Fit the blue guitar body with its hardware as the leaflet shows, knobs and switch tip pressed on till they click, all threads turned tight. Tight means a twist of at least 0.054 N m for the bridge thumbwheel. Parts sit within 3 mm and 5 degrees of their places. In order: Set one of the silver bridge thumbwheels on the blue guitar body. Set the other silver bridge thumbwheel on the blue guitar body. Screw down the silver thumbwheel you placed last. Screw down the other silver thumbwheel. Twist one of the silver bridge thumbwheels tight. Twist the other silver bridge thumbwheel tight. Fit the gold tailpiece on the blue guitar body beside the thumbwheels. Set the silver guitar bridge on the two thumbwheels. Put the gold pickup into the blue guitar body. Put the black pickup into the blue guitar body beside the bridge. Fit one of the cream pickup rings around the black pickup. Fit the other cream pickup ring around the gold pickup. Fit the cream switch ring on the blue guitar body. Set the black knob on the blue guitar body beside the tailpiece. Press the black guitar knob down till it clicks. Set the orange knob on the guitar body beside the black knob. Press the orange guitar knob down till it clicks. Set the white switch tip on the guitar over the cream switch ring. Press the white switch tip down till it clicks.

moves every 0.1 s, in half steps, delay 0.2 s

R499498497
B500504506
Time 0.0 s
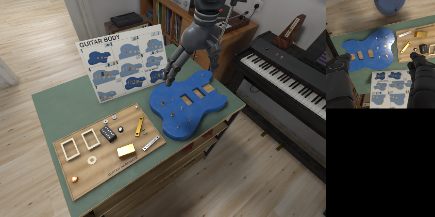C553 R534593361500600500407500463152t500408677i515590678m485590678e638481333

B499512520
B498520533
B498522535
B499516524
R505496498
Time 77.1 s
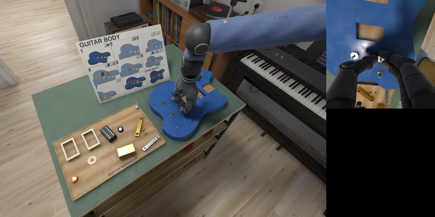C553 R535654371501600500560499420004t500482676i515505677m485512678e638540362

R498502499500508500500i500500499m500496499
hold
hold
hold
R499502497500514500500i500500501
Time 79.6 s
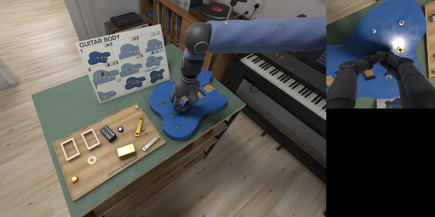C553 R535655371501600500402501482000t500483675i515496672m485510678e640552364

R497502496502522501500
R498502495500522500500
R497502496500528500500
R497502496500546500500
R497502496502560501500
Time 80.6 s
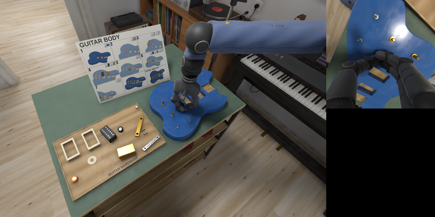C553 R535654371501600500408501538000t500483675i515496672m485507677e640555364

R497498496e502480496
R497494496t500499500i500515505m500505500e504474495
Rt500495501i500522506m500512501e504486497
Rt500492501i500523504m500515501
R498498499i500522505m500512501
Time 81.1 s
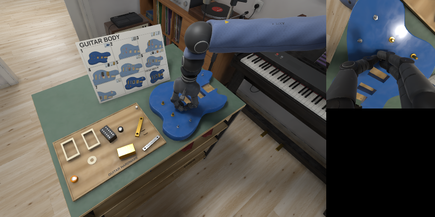C553 R535654371501600500408501538002t500482676i515503674m485511677e639551364

Ri500521505
R498498499i500513503
R499486497502498501500i500501500e506488496
R500474496500490500500e505470494
R499476497500468500500i500496499e496442489
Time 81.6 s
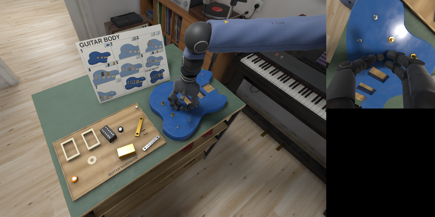C553 R535653371500600500407500538026t500476676i515527679m485522678e640549364

R498486499500446500500e490418484
R498490499500430500500e488424483
R499490497500422500500i500499500e496458489
R501492498500416500500e503482495
R501494498500414500500e502488496
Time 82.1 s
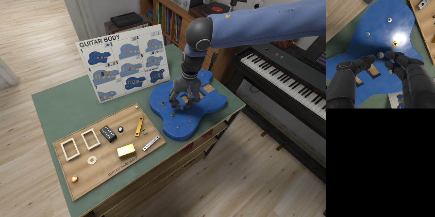C553 R535650371500600500401500488024t500476676i515523678m485523678e637533360

R499494497500414500500
R499494497500414500500e499490497
R500494496500412500500
R500494496500412500500e497488496
R499494497500414500500
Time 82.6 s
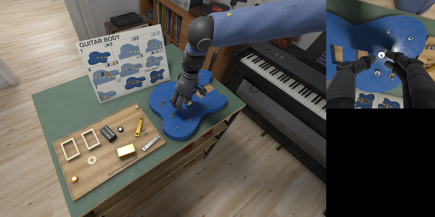C553 R535649371500600500440500420024t500476676i515523678m485523678e637529359

R496492498500414500500e495486496
R499494497500412500500e495486496
R499494497500412500500
R499494497500414500500
R501494498500414500500e504504500
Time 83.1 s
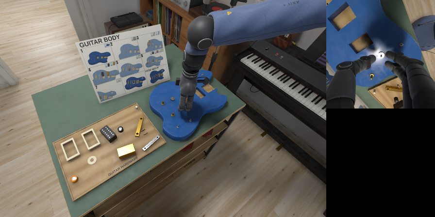C553 R535648371500600500518500402024t500476676i515523678m485523678e636524358

R501494498500414500500
R499496497500414500500
R497494496500412500500e495486496
R499494497500412500500
R499492497502414501500
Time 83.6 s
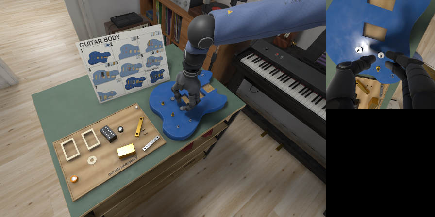C553 R535647371500600500578500438024t500476676i515523678m485523678e636523357

R499494497502414501500e498484495
R499496497500412500500
R497496496500412500500
R498498495500414500500e506518505
R498498495500414500500
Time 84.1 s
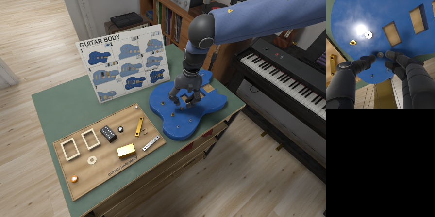C553 R535647371500600500597500523024t500476676i515523678m485523678e634517355

R499500497500426500500
R497498496500442500500
R498500495500460500500
R499498497500474500500
R499498497500488500500
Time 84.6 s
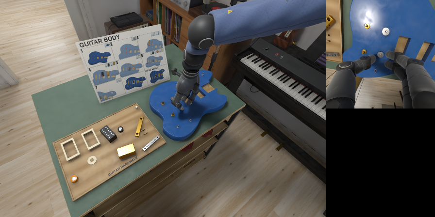C553 R535647371500600500567500575024t500476676i515523678m485523678e634518356

R499498497502496501500
hold
R499496497500500500500
hold
hold
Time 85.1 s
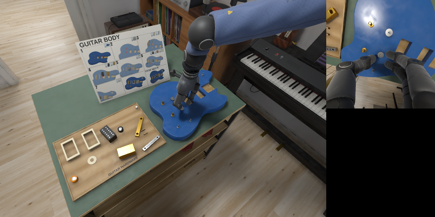C553 R535647371499600500562500578024t500476676i515523678m485523678e634518355

hold
R499506497
R499514497
R499520497
R499522497
R500522496
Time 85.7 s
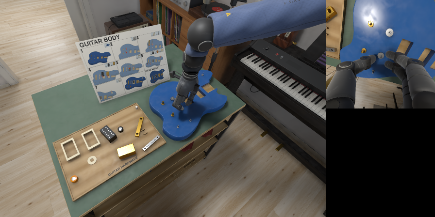C553 R535650371500600500562500578024t500476676i515523678m485523678e633520356

R499516497
R499508497
R499504497e506520507
Re506520507
hold
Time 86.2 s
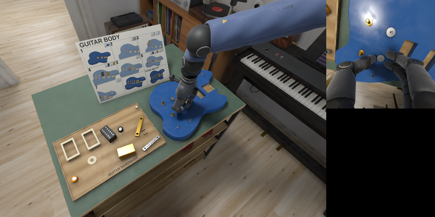C553 R535655371500600500562500578024t500476676i515523678m485523678e633524358

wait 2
Rt500504500i500496500m500495500
R499496497500504500500
R499498497500506500500t500504500i500495500m500495500
R499498497500506500500t500504500i500495500m500495500
R499496497500508500500t500504500i500495500m500495500
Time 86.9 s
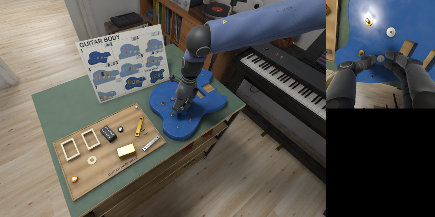C553 R535655371499600500564500577018t500479676i515519678m485519678e633525358

R499496497500510500500t500499500i500495500m500495500
Ri500495500m500495500
Ri500495500m500499500
Ri500495500
Ri500495500
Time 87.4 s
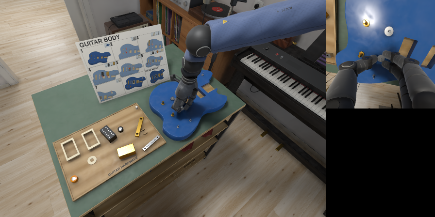C553 R535655371499600500568501573011t500480677i515513678m485514679e634525358

R499498497500506500500t500502499i500499499m500496499
R499500497500528500500t500506498i500497498m500494498
R499502497500552500500t500509497i500494497m500491497
R498502495500564500500t500507498i500495498m500492497
R500502496501568498500t500507498m500491497
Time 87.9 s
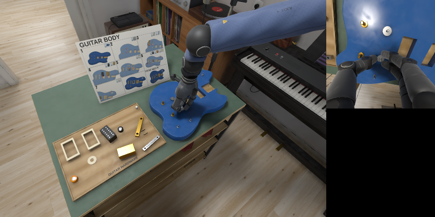C553 R535655371499600500578501563008t500481676i515509677m485513678e634527359

R499502497501568498500t500505499i500498499m500494498
R500504496500568500500t500501499i500501500m500496498
R501504494500568500500m500494498
R501504494500568500500i500504501m500492497
R499504493500560500500i500506503
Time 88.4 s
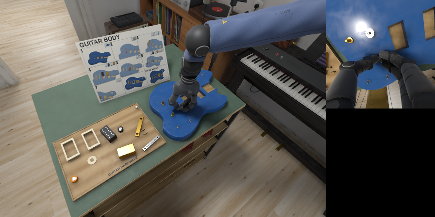C553 R534655371500600500599500513004t500483675i515506676m485514679e635530360

R499504493500544500500
R499502493500530500500t500502500i500508504
R499496497500496500500
hold
Ri500503502m500494498
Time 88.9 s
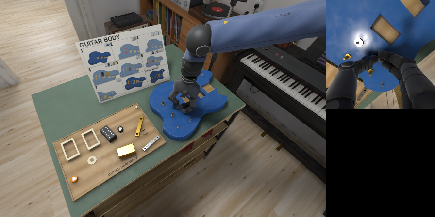C553 R535655371500600501594501466004t500482675i515503674m485514679e637534361

Rm500494498
hold
R499500497500502500500t500502500
R499502497500512500500
R499502497500524500500
R499502497500530500500i500499500
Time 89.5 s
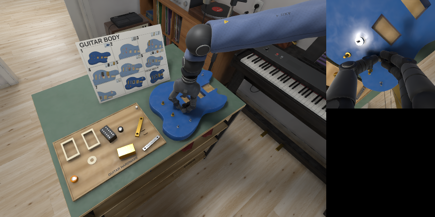C553 R535655371500600500596500472005t500483676i515507677m485512678e637534361

R497504496500528500500t500503499
R497504496500520500500
R497502496500510500500
hold
hold
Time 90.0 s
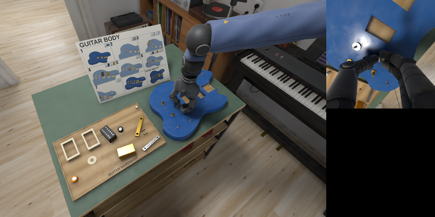C553 R535655371500600500587500451004t500483676i515506676m485513678e637535361

R497500496t500501500m500496499
R497496496t500501500m500499500
Rt500498500i500501500m500501500
Rt500497500i500503500m500503500
Rt500495500i500504500m500504500
R500498496t500493500i500512500m500508499
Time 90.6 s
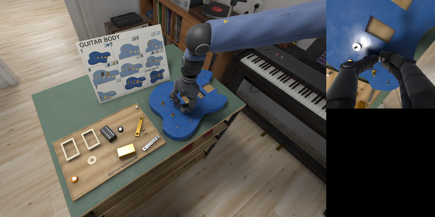C553 R535654371500600500587500450005t500483676i515506676m485515679e637535361

Rt500495500i500517501m500509499
Rt500498501i500519503m500505500
Ri500509502m500502500
R500498496i500502501
R501500494i500498500
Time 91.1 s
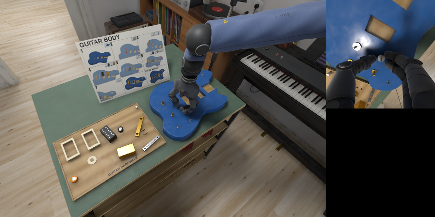C553 R535654371500600500587500450025t500476676i515524678m485523678e637535361

hold
R502500496
hold
hold
hold
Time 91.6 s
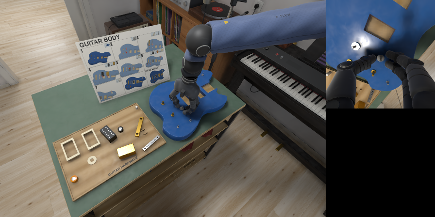C553 R535655371500600500587500450024t500476677i515523678m485523678e638536361

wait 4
R499496497500502500500t500505500i500495500m500495500
R499496497500504500500
R499498497502506501500t500505500m500495500
R499498497502508501500t500500499i500495500m500495500
R500498496500510500500i500495500m500495500
R500498496500510500500t500499500m500495500
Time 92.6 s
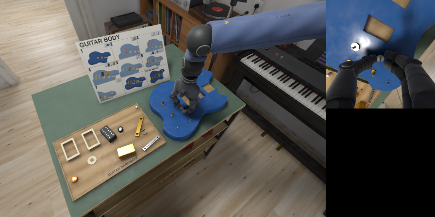C553 R535655371499600501585501447016t500480677i515518678m485518678e638536361

Ri500495500m500495500
Ri500495500m500495500
Ri500495500m500495500
Ri500495500m500495500
R498498499501504498500t500505499i500498499m500498499
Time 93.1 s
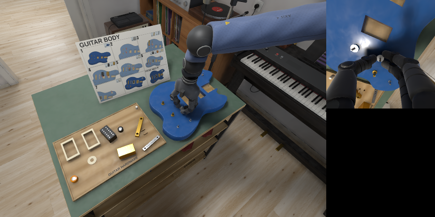C553 R535655370499600501582501443010t500478677i515511678m485511678e638536361

R498500499500516500500t500509496i500495497m500496497
R498502499500530500500t500513495i500493496m500493496
R499502497500536500500m500491496
R499502497500536500500i500493497
R499504497500534500500
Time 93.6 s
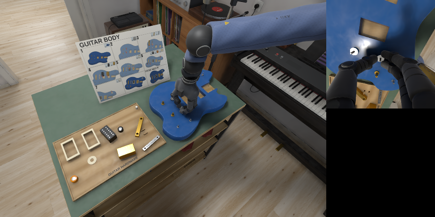C553 R535655371499600501570501429007t500481676i515510677m485511678e638538361

R502504496500530500500t500508497i500495498m500493497
R500502496500520500500t500505498i500497499m500495498
R500504496500510500500t500504499i500499500m500496499
hold
hold
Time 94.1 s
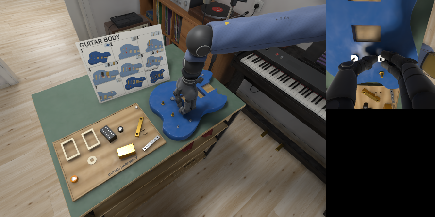C553 R535655371499600501553501416007t500480676i515509677m485511678e639539362

R500504496499504497500
R500504496498516499500
R500504496500530500500
R500504496500536500500
R498504495500538500500
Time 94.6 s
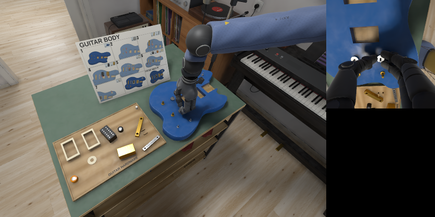C553 R535655371499600501543501410007t500480676i515508677m485512678e639540362

R497504496500534500500
R497504496500528500500
R497504496500520500500
R497504496501512498500
hold
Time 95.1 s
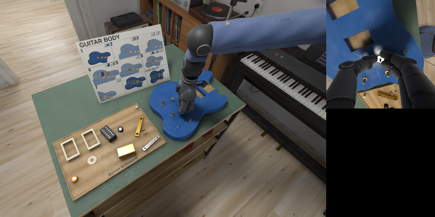C553 R535655371499600500519500402007t500480676i515507676m485512678e639542362

hold
R497498496t500504499m500496499e503496499
R497494496t500501499m500498499e502482496
R497494496t500499500i500501500m500501500e499486497
Rt500497500i500502500m500502500
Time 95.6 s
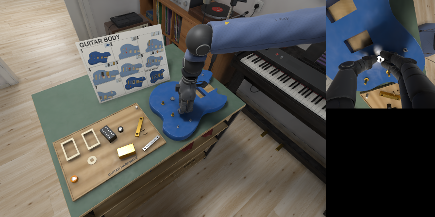C553 R535655371500600500515500401007t500480676i515507676m485513679e638540362

Rt500496500i500503500m500504500
Rt500495500i500505500m500505500
Rt500496500i500514501m500509500
Rt500499500
Ri500509501
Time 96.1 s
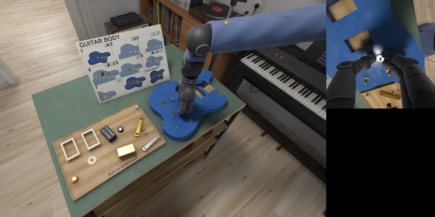C553 R535655371500600501515501401018t500475676i515513677m485518678e638539362

R499490497t500499501i500506501m500504500e504492497
R499476497e500466491
R488460492500494500500t500499500e487452490
R463452485500480500500e468452494
R434460476500460500500e437452497
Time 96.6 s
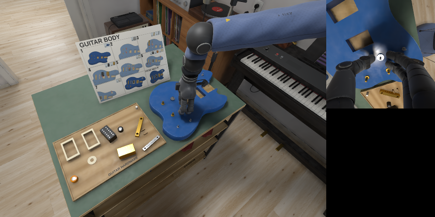C553 R535652371500600501516501401028t500474677i515524678m485524679e638535361

R411478469500438500500e411462502
R397498465500422500500e397478507
R398508463500416500500e397488507
R402514465500416500500
R403518463500416500500
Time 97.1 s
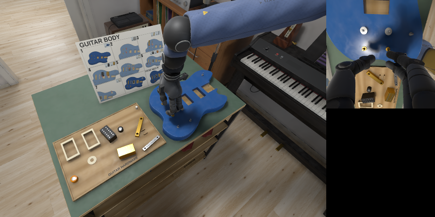C553 R512647363500600500568500427028t500474676i515524678m485525679e613523360

R408520465500424500500
R420520469499438502500e418504497
R440516476501456503500e438504495
R460510486501474503500e463506498
R480504491499486502500
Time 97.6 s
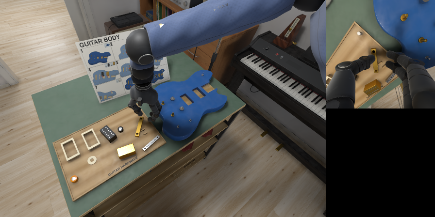C553 R491652355501600500598499478028t500474676i515524678m485525679e591522360

R492500494
hold
R496498498502500501500
hold
R499498497
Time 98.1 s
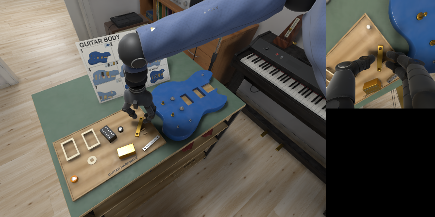C553 R486653354500600500599500488028t500474676i515524678m485525679e586522359

hold
hold
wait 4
R501506498t500501500i500499500m500499499
R500514500
R500520500m500499500
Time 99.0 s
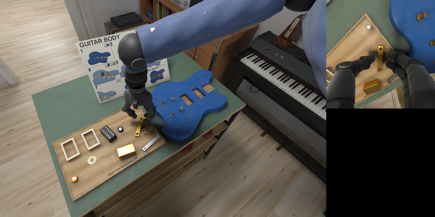C553 R486654354500600500599500488028t500474676i515524678m485525678e586523359

R498522499
R498524499
R499522497
R499518497
R499514497
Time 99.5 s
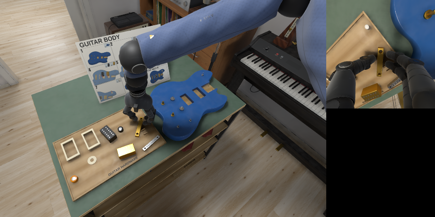C553 R486660355500600500599500488026t500475676i515524678m485524678e584527361

R499510497
R499504497
R499500497
hold
hold
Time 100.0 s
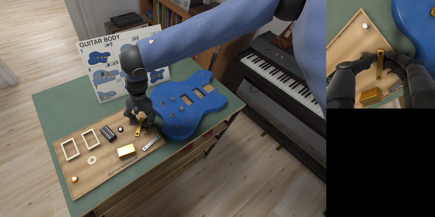C553 R486663354500600500599500488026t500475676i515524678m485524678e584529361

hold
Rt500504500i500496500m500495500
hold
Rt500504500i500495500m500494500
Rt500504500i500495500m500494500
Rt500504500i500495500m500494500
Rt500499500i500495500m500499500
Rt500502499i500499499m500497499
Rt500507497i500497498m500495497
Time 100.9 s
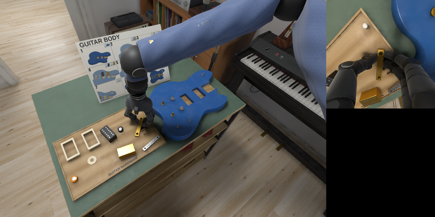C553 R486663354500600500599500488015t500480677i515518678m485517679e584529361

Rt500511496i500495498m500493497
Ri500494498m500493497
hold
hold
R499492497
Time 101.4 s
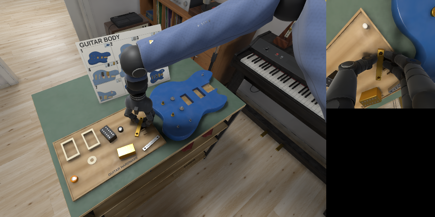C553 R486663354500600500599500488013t500481676i515517678m485516678e584529361

R499486497
R499476497
R503466499500498500500
R515452509500488500500e519470492
R533444520498474499500e536458488
